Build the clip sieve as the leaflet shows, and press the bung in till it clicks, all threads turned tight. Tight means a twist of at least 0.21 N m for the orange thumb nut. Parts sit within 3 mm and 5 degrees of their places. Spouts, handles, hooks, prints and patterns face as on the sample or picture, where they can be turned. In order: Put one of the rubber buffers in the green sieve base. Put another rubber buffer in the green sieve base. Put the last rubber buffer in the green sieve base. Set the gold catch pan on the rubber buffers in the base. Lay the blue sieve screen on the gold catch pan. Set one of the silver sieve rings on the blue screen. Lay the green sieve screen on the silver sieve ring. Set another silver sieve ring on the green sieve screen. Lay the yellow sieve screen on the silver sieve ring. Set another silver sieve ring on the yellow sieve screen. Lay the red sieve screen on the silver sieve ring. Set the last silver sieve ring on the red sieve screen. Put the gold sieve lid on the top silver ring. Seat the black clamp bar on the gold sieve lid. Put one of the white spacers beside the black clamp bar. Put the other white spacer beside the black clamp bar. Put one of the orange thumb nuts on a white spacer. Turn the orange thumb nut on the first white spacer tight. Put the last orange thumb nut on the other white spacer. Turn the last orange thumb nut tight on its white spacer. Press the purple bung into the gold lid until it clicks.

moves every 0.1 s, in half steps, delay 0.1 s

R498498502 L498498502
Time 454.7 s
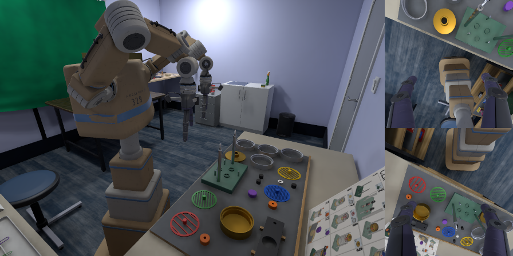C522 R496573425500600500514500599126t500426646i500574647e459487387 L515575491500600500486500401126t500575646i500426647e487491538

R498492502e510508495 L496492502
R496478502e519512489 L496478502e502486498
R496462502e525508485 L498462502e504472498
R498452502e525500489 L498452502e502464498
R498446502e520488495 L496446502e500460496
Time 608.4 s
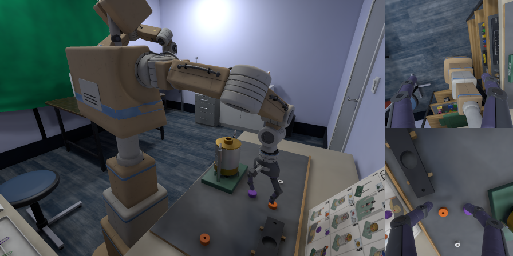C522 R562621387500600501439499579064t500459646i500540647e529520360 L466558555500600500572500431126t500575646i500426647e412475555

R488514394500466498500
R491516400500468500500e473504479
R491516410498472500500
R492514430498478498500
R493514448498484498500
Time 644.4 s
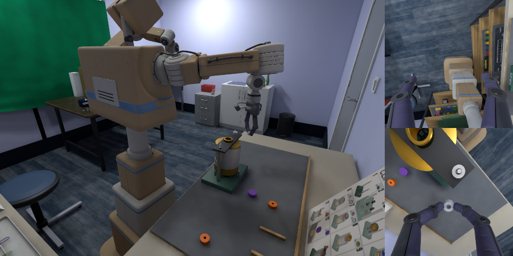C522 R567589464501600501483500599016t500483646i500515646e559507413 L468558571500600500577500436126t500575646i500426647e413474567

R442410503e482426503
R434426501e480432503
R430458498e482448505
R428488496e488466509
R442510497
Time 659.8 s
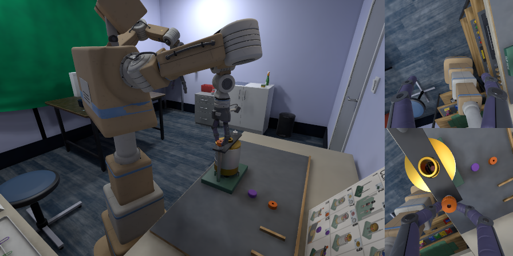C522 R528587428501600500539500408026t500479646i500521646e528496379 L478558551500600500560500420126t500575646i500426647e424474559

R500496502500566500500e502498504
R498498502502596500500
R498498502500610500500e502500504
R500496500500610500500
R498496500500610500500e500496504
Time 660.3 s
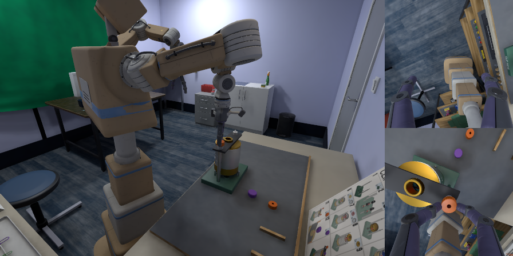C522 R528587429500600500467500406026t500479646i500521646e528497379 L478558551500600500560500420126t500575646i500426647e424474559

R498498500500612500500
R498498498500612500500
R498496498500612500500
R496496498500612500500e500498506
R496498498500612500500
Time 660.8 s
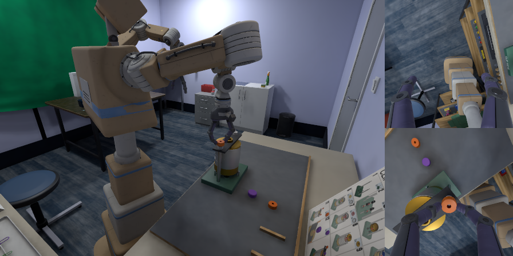C522 R528587429500600501402500480026t500479646i500521646e528497379 L478558551500600500560500420126t500575646i500426647e424474559

R496496498500614500500
R494496498500614500500
R494498498500608500500e500494506
R494496498500610502500
R494496498500610502500
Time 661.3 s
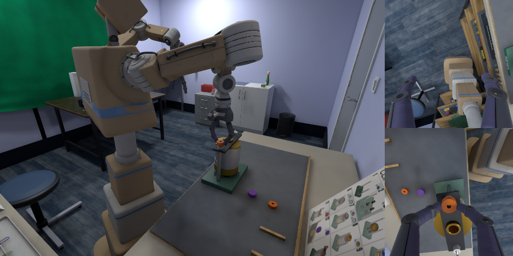C522 R529587429501600501434500575026t500479646i500521646e528497379 L478558550500600500560500420126t500575646i500426647e424474559

R492498498500610502500
R492496500500610500500
R492496500500612500500e502498506
R492496500500612502500e500494506
R492496502500610502500
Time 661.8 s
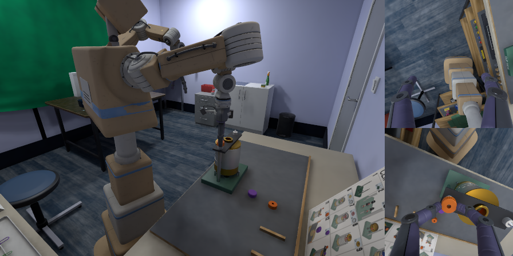C522 R529587428500600500542500591026t500479646i500521646e529497379 L478558550500600500560500420126t500575646i500426647e424474560

R492496502500610500500
R492496502502602500500
R494496502502564500500
R494496504500522500500
hold
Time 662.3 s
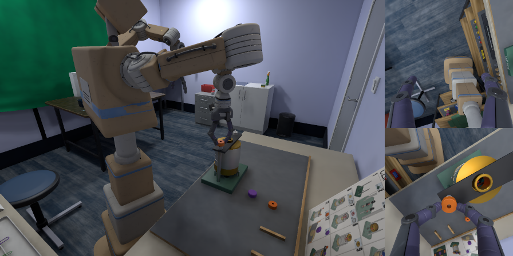C522 R528587428500600500591500542026t500479646i500521646e529498379 L478558550500600500560500420126t500575646i500426647e423474560

hold
R496496500500500500500
hold
hold
hold
R496496500
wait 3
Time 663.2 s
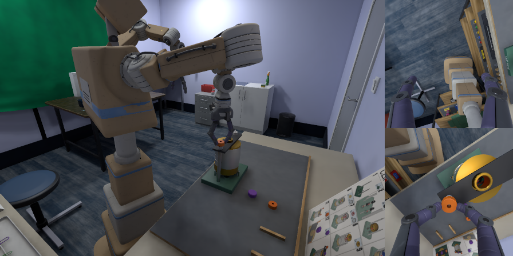C522 R529587428500600499591500541026t500479646i500521646e529498379 L478558551500600500560500420126t500575646i500426647e424474559

Ri500484495
R496498502500496500500t500506498i500492498
R494498504502484500500t500499500i500501500
R494498504502450500500t500497500i500502500
R494498504500414500500t500496500i500504500
R496498502500400500500t500495500i500504500
R498496500500396500500e500496500
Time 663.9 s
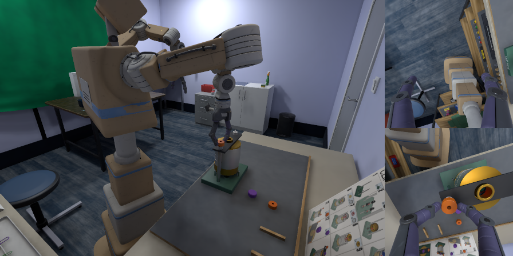C522 R528587428500600500571500571032t500476646i500524647e529499379 L478558550500600500560500420126t500575646i500426647e424474559

R498496498500396500500
R496496498500396500500
R496498500500396498500e500496506
R496498500500394498500
R498496500498398500500
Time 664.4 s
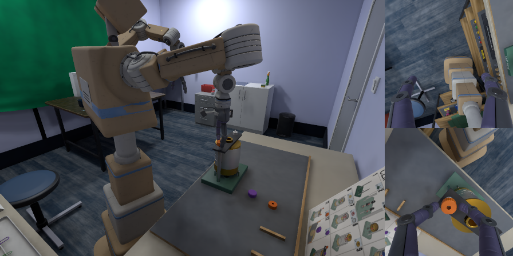C522 R528587428500600501479499598038t500472646i500527647e529498379 L478558550500600500560500420126t500575646i500426647e424474559

R498496500498396500500
R496496500500396498500e500496504
R496496500500394498500
R496496500500394500500
R496498500500396500500e500496504
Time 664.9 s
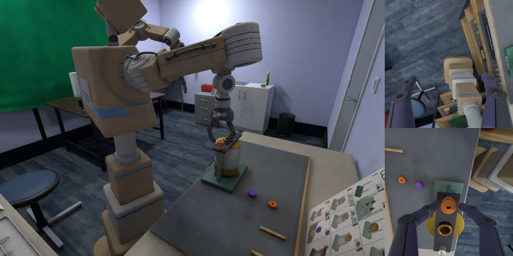C522 R528587428501600500407500538039t500472646i500527647e529498379 L478558551500600500560500420126t500575646i500426647e424474559

R498498500500398500500
R498496500500396500500
R496496500500396500500
R496496500500396498500e500496506
R496498500500396498500
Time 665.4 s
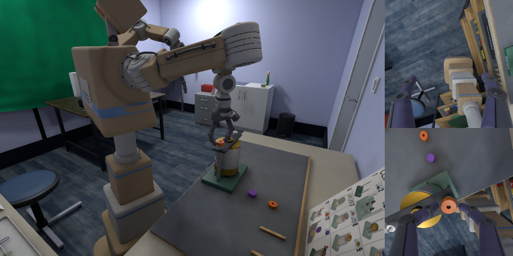C522 R528587428500600500424500435039t500472646i500527647e529497379 L478558551500600500560500420126t500575646i500426647e424474559

R496498500500396500500
R496496500500394500500
R498496500500396500500e500494504
R496498500500396498500
R496496500500396498500
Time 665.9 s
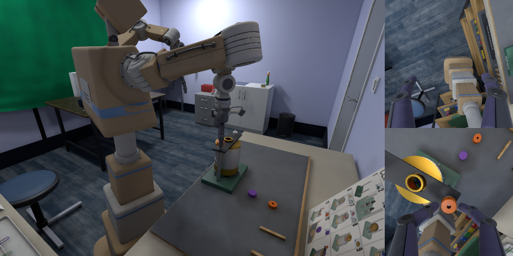C522 R528587428500600500502500400039t500472646i500527647e529497379 L478558551500600500560500420126t500575646i500426647e424474559

R496496500500396500500
R498498500500396500500e500496504
R498498500500394500500
R496496500500396500500
R496496500500396500500
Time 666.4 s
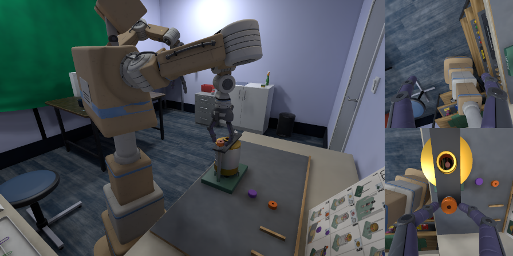C522 R528587428500600500584500446039t500472646i500527647e528497379 L478558551500600500560500420126t500575646i500426647e424474559

R496496500500404500500e500496504
R496498500500438500500
hold
R498496500
R498496500
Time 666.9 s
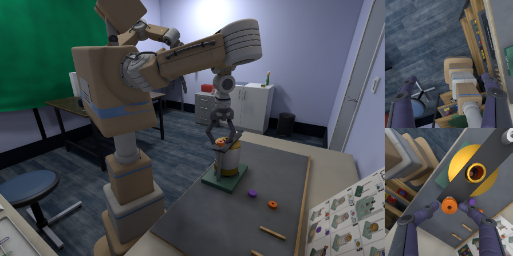C522 R528587428500600500600500510039t500472646i500527647e528496379 L478558551500600500560500420126t500575646i500426647e424474559

R496496500500502498500t500506500i500494500
R496498500500516500500t500512500i500488500
R498498500500534500500t500512500i500488500
R498496500500566500500t500500499i500496498
R496498500500596500500t500504497i500490495e500498506
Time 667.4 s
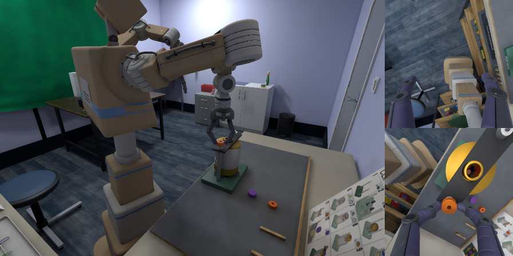C522 R528587428500600500600500497027t500479647i500523648e528497379 L478558551500600500560500420126t500575646i500426647e424474559

R496498500500610500500t500509496i500484493
R496496500500610500500t500510496i500483494
R496496500500612500500t500512496i500483494
R496496500500608500500e502500502
R496496500500608500500i500483494
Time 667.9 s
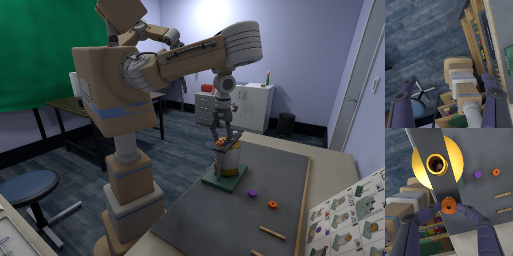C522 R528587428500600500553500415026t500479645i500521646e529497379 L478558551500600500560500420126t500575646i500426647e424474559

R496496500500612500500
R496496500500610500500e500498504
R496494500500610500500
R494494500500612500500
R496496500500608500500
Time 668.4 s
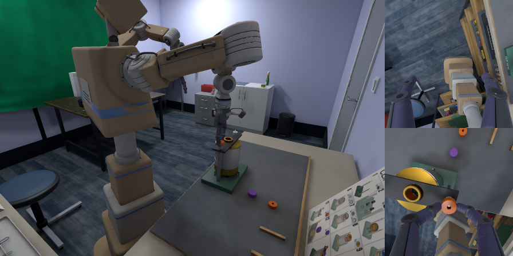C522 R528587428500600500446500416026t500479645i500521646e528498379 L478558551500600500560500420126t500575646i500426647e424474559

R496496500500610500500e500494506
R496494500500610500500
R496494502500610500500
R496496502500612500500
R496496502500612500500
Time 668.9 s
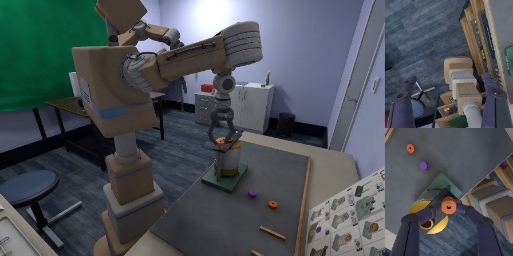C522 R528587428500600500400500493026t500479645i500521646e529498379 L478558551500600500560500420126t500575646i500426647e424474559

R496494500500610500500e500496506
R496494500500610500500
R496496502500608500500
R496496500500610500500
R496494500502610500500e500502498
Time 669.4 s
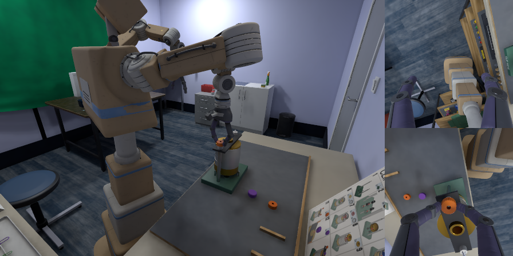C522 R528587428500600500444500583026t500478646i500521646e529498379 L478558551500600500560500420126t500575646i500426647e424474559

R496494500502612500500
R496494500500610500500
R496496500500612500500e500496504
R496494500500610500500
R496494500500610500500
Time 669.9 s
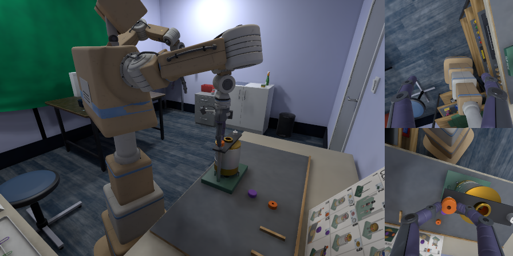C522 R528587428500600500542500591026t500479645i500521646e529498379 L478558551500600500560500420126t500575646i500426647e424474559

R496496500500604500500
R496494500500564500500
hold
hold
hold
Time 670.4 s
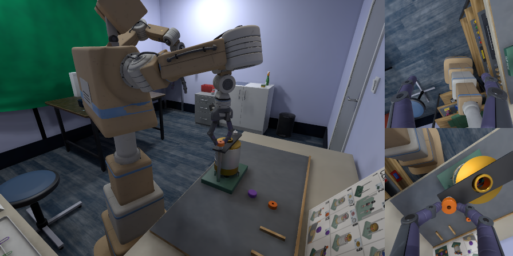C522 R528587428500600500591500541026t500479645i500521646e529499379 L478558551500600500560500420126t500575646i500426647e424474559

hold
R496496500500496500500t500508497i500487496
R496496500500486500500t500503499i500495499
R496496500500452500500t500499500i500501500e500494502
R496496500500416500500t500497500i500503500
R496498500500400500500t500495500i500504500
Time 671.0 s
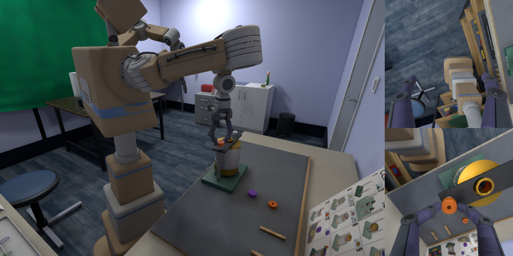C522 R528587428500600500582500557028t500478646i500523647e529499379 L478558551500600500560500420126t500575646i500426647e424474559

R498498500500394500500e500496506
R498498500500394500500i500503500
R496496500500398500500t500499500
R496496500500396498500t500499500
R498496500500396498500e500494506
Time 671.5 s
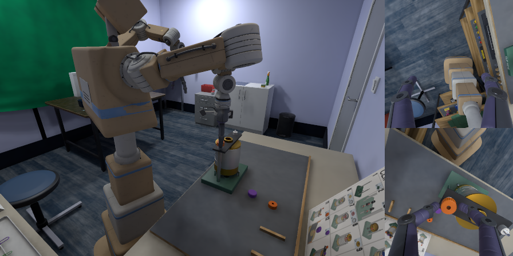C522 R528587428500600500500500600037t500473646i500527647e529498379 L478558551500600500560500420126t500575646i500426647e424474559

R496498500500396500500
R496496500500396500500
R498496500500396500500
R498498500500394500500
R496498500500396498500e500494506
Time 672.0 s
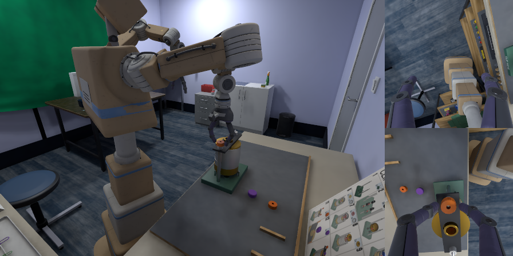C522 R528587428500600500412500547038t500472646i500527647e529499379 L478558551500600500560500420126t500575646i500426647e424474559

R496496500500396498500
R496496500500398498500
R496496500500396500500
R498496500498396500500e502494504
R498498500498396498500
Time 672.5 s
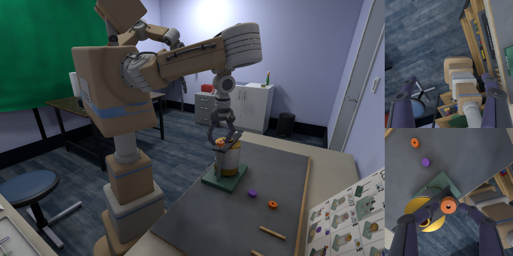C522 R528587428500600500412500453038t500472646i500527647e529498379 L478558551500600500560500420126t500575646i500426647e424474559

R496498502500396498500
R496496500500394500500e500496502
R496496500500394500500
R496496500500396500500
R496498500500398500500
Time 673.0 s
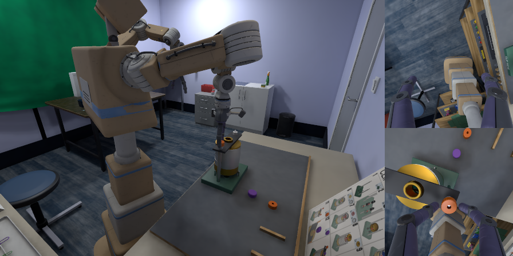C522 R528587429500600500482500402038t500472646i500527647e529497380 L478558551500600500560500420126t500575646i500426647e424474559

R498498500500396500500e500496504
R498496500500396500500
R496496500500396500500
R496496500500394500500
R496498500500396500500e500496504
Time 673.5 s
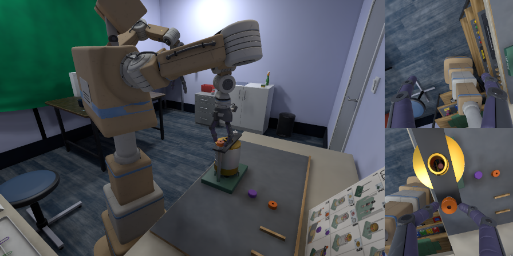C522 R528587429500600500578500437038t500472646i500527647e529497379 L478558551500600500560500420126t500575646i500426647e424474559

R496498500500396500500
R498496500500404498500
R498496500500440500500
hold
hold
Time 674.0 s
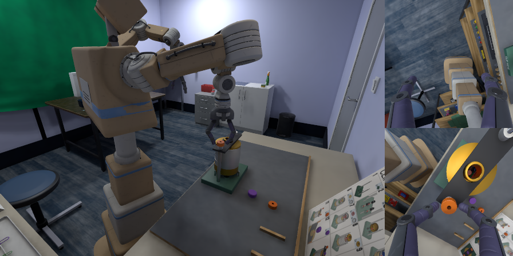C522 R528587429500600500600500507038t500472646i500527647e529497380 L478558551500600500560500420126t500575646i500426647e424474559

hold
R496496500500516498500t500511501i500488500
R496496498500536498500
R496498498500568500500t500508500i500491500e500496502
R496498500500594500500t500502498i500494497
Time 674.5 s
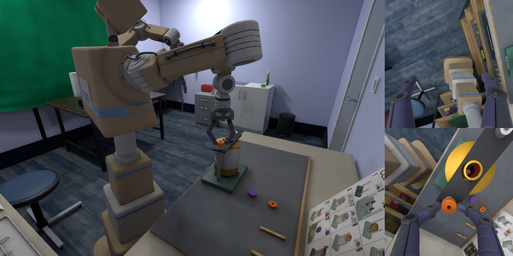C522 R528587428500600500600500495027t500478647i500522648e529497379 L478558551500600500560500420126t500575646i500426647e424474559

R496498500500606500500t500506496i500487494
R496498498500610500500t500511495i500481492
R496496500500612500500i500482493e502500502
R494496500500610500500t500513496i500482494
R494496500500608500500e500496504
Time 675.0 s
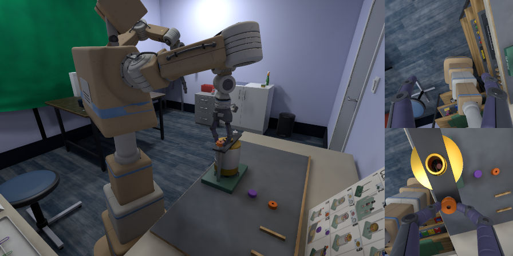C522 R528587428500600500544500410026t500478646i500521646e529497379 L478558551500600500560500420126t500575646i500426647e424474559

R496496500500612500500t500512496
R496496500500610500500
R496496500500610500500
R496496500500612500500e500496504
R496496500500610500500
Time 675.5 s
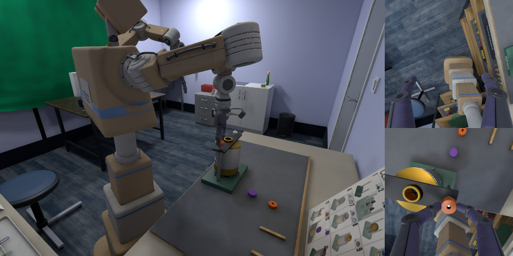C522 R528587428500600500445500416025t500479646i500521646e529497379 L478558551500600500560500420126t500575646i500426647e424474559

R494496500500612500500
R496496500500610500500
R496496500500610500500
R496496500500610500500e500494506
R496496500500612500500
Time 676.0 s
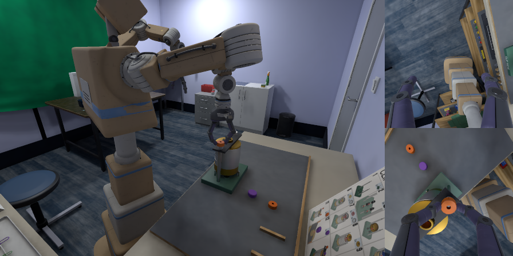C522 R528587428500600500400500505025t500478646i500520646e529498379 L478558551500600500560500420126t500575646i500426647e424474559

R496494500500610500500
R496496500500610500500
R496496500500608500500
R496494500500610500500e500496504
R496496500500608500500
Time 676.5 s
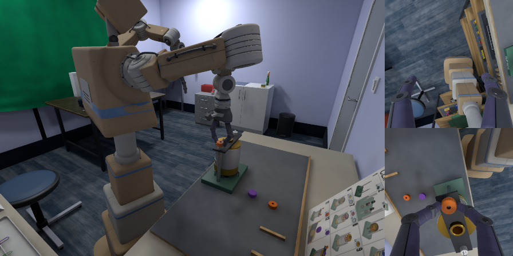C522 R528587428500600500445500583026t500478646i500521647e529499379 L478558551500600500560500420126t500575646i500426647e424474559

R496496500500610500500
R496494500500612500500
R496494500500608500500e502500502
R496496500500608500500
R496496500500610500500e500496504
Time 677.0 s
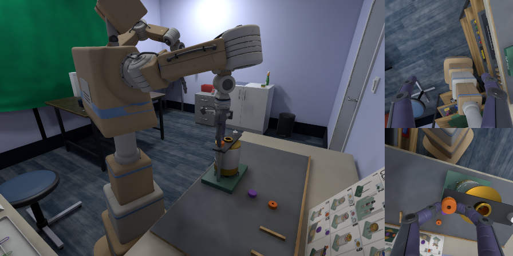C522 R528587428500600500552500585026t500479646i500521647e529499379 L478558551500600500560500420126t500575646i500426647e424474559

R496494500502602500500
R496494500500564500500
R496496500500524500500
hold
hold
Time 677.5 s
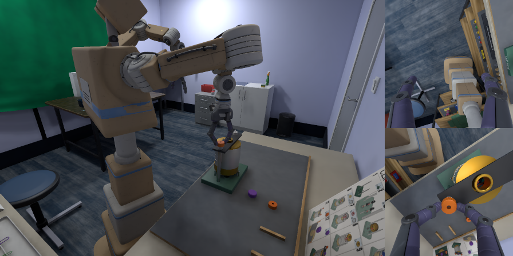C522 R528587428500600500591500541026t500479646i500521647e529499379 L478558551500600500560500420126t500575646i500426647e424474559

R496496500500496500500t500509497i500486495
R496496500500486500500t500503499i500495499
R496496500500452500500t500499500i500501500
R496498500500416500500t500497500i500503500
R496498500500398498500t500495500i500505500e500494506
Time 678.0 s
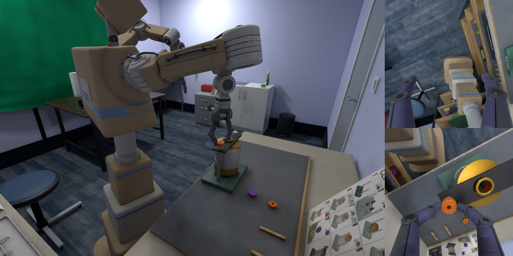C522 R528587428500600500578500563029t500477646i500523647e529499379 L478558551500600500560500420126t500575646i500426647e424474559

R496496500500394498500t500494500i500505500
R496496500500394500500t500496500i500504499
R498498500498396500500t500499500i500501499
R498498500500396500500e500494506
R496496500500394500500
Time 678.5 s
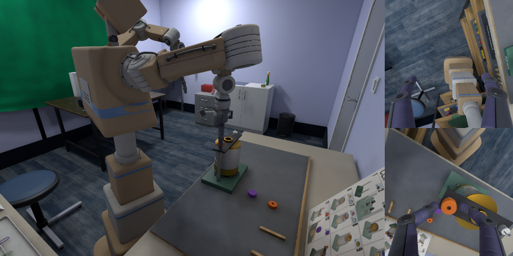C522 R528588428500600500501500600039t500472646i500528646e529499379 L478558551500600500560500420126t500575646i500426647e424474559

R496496500500396498500
R496496500500396498500
R498496500500396500500
R498498500500396500500e500496506
R496498500500396498500
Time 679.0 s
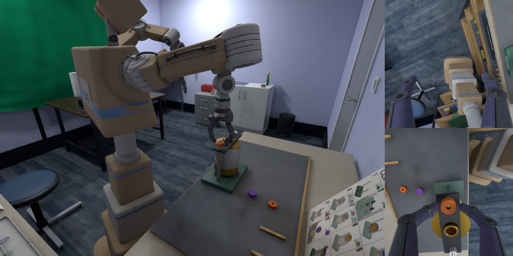C522 R528587428500600500417500556039t500472646i500527646e529499379 L478558551500600500560500420126t500575646i500426647e424474559

R496496500500394498500
R496496500500398500500
R498496500498396500500e502494504
R498496500500394498500
R496496500500396498500
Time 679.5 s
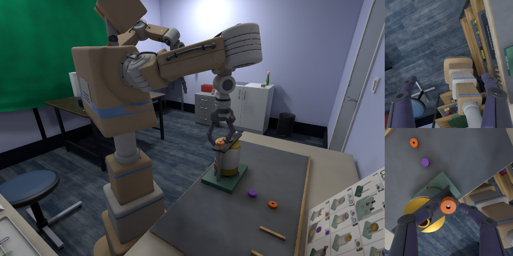C522 R528587428500600500412500453039t500472646i500527646e529498379 L478558550500600500560500420126t500575646i500426647e424474559

R496498500500396500500e500496506
R496498500500398500500
R496496500500396500500
R496496500500396500500
R498498500500394498500e500496504
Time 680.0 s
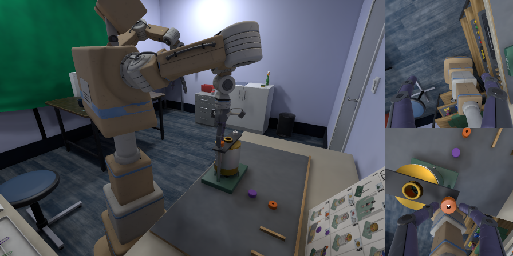C522 R528587428500600500480500402039t500472646i500527646e529497379 L478558551500600500560500420126t500575646i500426647e424474559

R498498500500398498500
R496496500500398500500
R496496500500396500500
R496496500500396500500e500494504
R496496500500394500500
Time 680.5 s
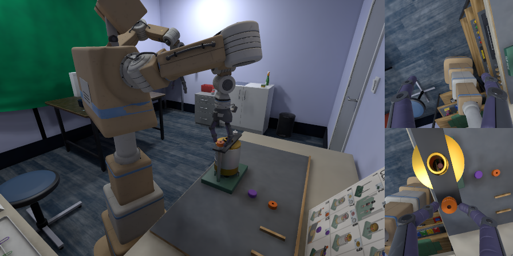C522 R528587428500600500578500437039t500472646i500527646e528497379 L478558551500600500560500420126t500575646i500426647e424474559

R498496500500396498500
R496498500500404500500
R496498500500440500500
R498496500500478500500
hold
